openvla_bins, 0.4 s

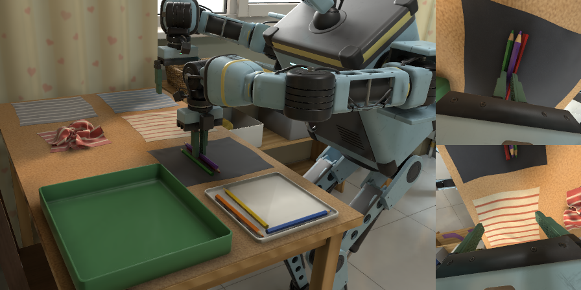R -120 -172 1292, -5 92 39, -85 17 -50, 110. L -50 17 1152, -4 92 39, 85 -17 49, 11. Base. Camera 506, 5 -92 -40

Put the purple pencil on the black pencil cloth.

128 128 128 128 128 128 255 128 130 129 128 128 128 20 128 128 128
